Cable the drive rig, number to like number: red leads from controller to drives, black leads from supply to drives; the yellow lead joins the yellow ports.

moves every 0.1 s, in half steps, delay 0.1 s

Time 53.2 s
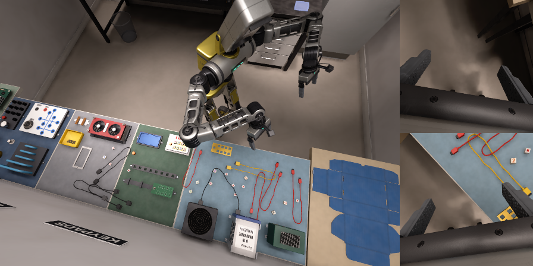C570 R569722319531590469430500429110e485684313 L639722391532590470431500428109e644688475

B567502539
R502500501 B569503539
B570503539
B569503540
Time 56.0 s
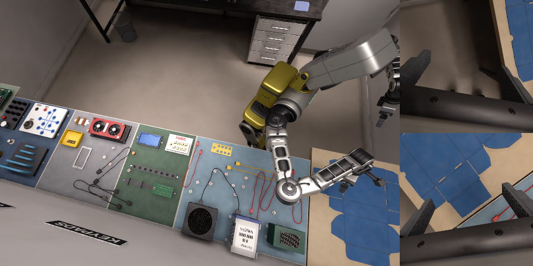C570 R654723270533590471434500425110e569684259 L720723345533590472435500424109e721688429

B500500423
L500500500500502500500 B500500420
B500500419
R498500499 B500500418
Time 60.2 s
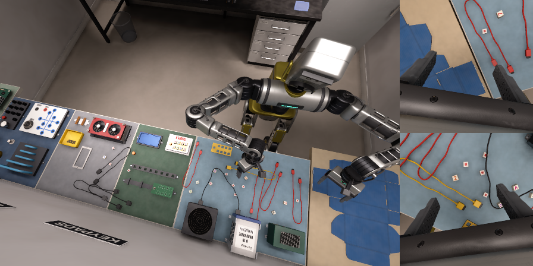C570 R546731284499596473417484447090e486683338 L634723260493594466442524578090e704689304

R526512503507466504497 L511500497501532488497
R526512503505466504500 L509500496501532488500
R526514503505466504500 L509500498503532488500e501492502
R524514505507466504500 L511500499503532488500
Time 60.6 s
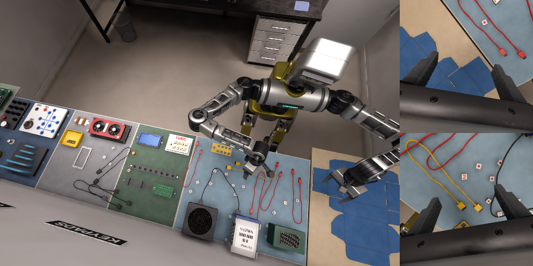C570 R552734285502597478434485427087e488685334 L637723259493595469465527590087e704689305

R524512505507466504495 L511500497501532488495
R526512505505466504500 L511502499501532490500
R526512503506466502497 L509500498503532490497
R526512503506466502500 L509500496503532490500
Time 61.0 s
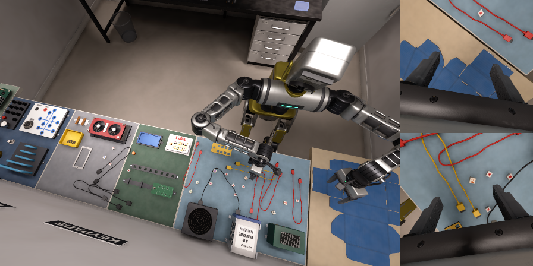C570 R558737286504599483456487411079e492686330 L639723259494596472490527596079e705688305

R526512503506466502497 L509500496501532490497
R526512505504466501500e514500487 L511502499501532490500
R526512505504464501500 L511500499503532490500
R526512505504464499500 L511500497503532490500
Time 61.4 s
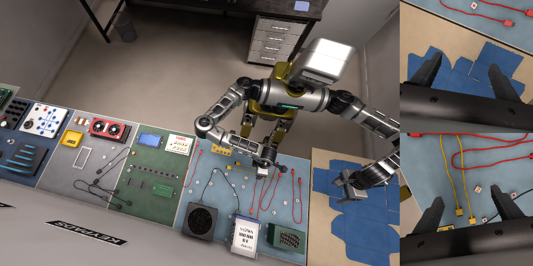C570 R563739287507599489481490402076e495687327 L641723259494597475516525595076e705689306

R526512503504466499495 L509500496502532492495
R526512503504466499500 L509500498502532492500e501494502
R526512505504464499497 L511500499502532492497
R526514505503464497500 L511500497502534492500
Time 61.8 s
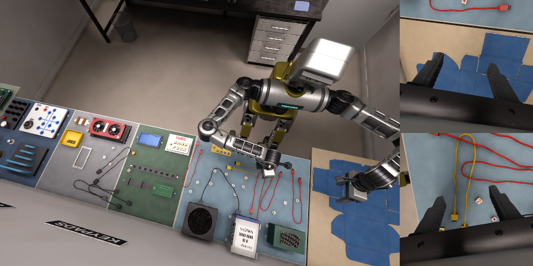C570 R569742288509599495508494401068e499689323 L643723258495598479541522589068e706689306

R526512503503466497500 L511502497502534492497
R526512503503466497500 L509500498502532492500
R526512503503466497495 L511500499502532492500
R526512505503466497500 L509500498502534492500
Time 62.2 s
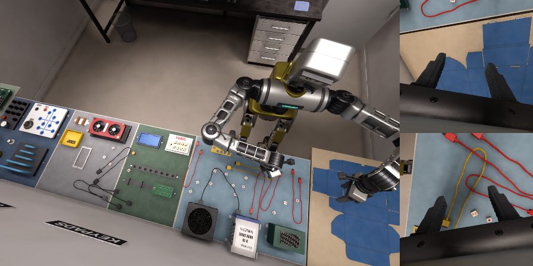C570 R575745289512599500534496406063e502692320 L646723258495598482563517576065e706689306

R526512505504466495497 L511500497502534492495
R526512503502464494500 L511500497504534495500
R524512503502464494497e515508490 L509500498504532495497
R526512505502466494500e517506491 L509500498502532494500
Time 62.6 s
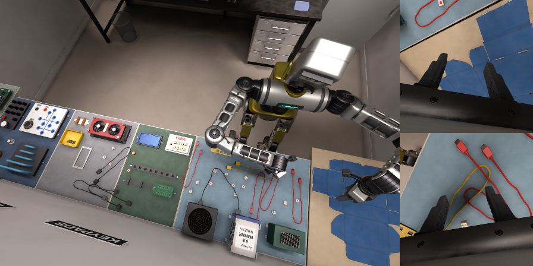C570 R580747290515599506558496419057e506695317 L648723257496599485581512557057e706689306

R526512505502466494500 L511502497502534494497
R526512503500466494500 L511502497504534495500
R526510503500466492495 L509500498504532495500
R524512505500466492500 L509500498504532495500
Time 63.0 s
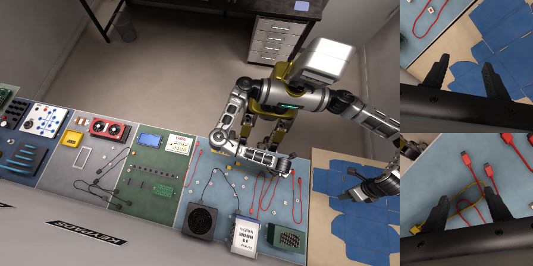C570 R586750291518598511577493437052e510697315 L650723256496599488593508535054e706689306

R522510504502470492500 L509500498503530497497
R518508503502478494500 L507500498501522496500
R510506501499486496500 L506500500501514498500
R504502501499492498500 L502500501501508498500
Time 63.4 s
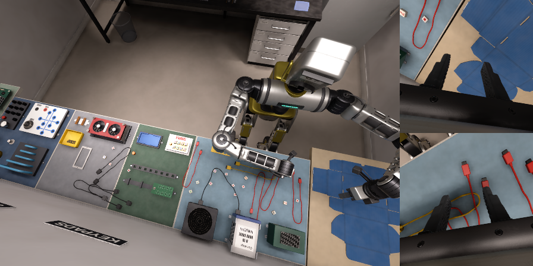C570 R591752291520597516588490453052e514700313 L652723256497600491599504516051e706689306

R502500501500498500500
hold
hold
R507512506506498500492
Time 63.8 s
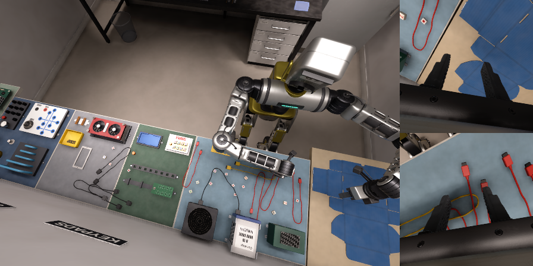C570 R591752292520597516589489455052e515701313 L652723256497600491599504514051e706689306

R513524514515498500479
R520538523525496501500 L501500498
R526546526529494500494
R522548523525496501500
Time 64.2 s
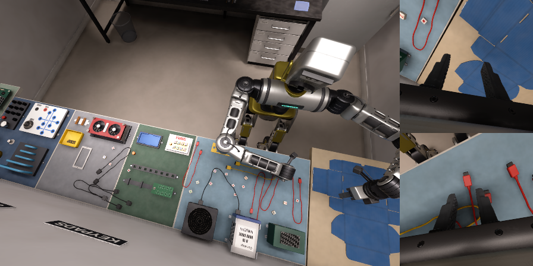C570 R594758295519594530590495456025e518705312 L652723256497600491599504514051e706689306

R516546517516498501500e526526495
R508538509508498500500 Le501494502
R501530502
R500520500
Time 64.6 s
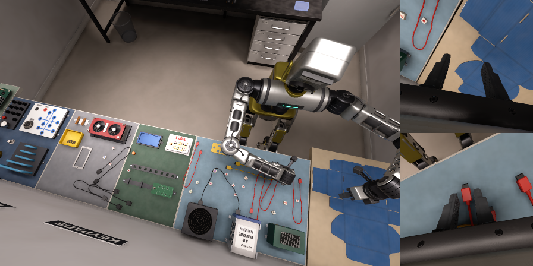C570 R597767298518590540591500458025e524711311 L652723256497600491599504514051e706689306

R498512499
R500506500
R500502500
hold
L500500500
R500502500500500500475
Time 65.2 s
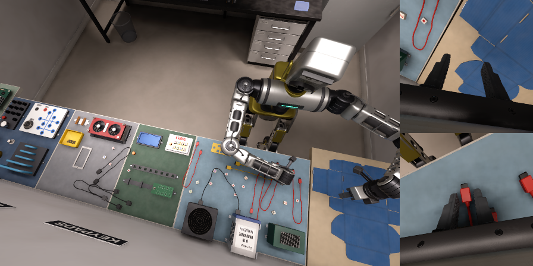C570 R597770298518590540591500458025e525713311 L652723256497600491599504514051e706689306

hold
hold
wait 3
R498496499
R494486498
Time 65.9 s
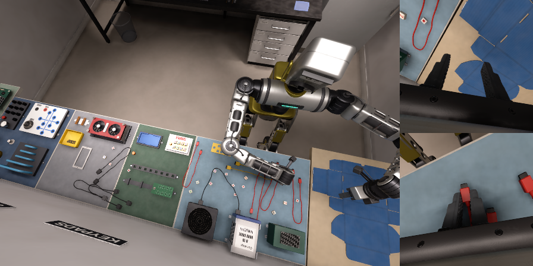C570 R597770298518590540591500458014e525713311 L652723256497600491599504514051e706689306

R487466494496494501500
R476450489490490499500 L498500501
R462450487485484500500 L495502503502502501500
R449458489481478501500 L491506504502504499500
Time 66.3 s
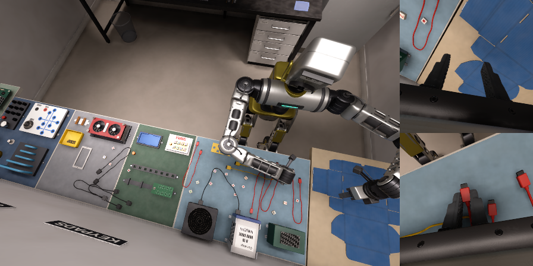C570 R593762296517592536593498463014e522709311 L652723256497600491599504514051e706689306

R445474494479476500500 L486508504503504497500
R446486499479476502500e453474518 L481508507505504497500
R446492501479474502500e455478520 L481510507505506497500
R446492501476474503500e453484524 L481510507505506497500
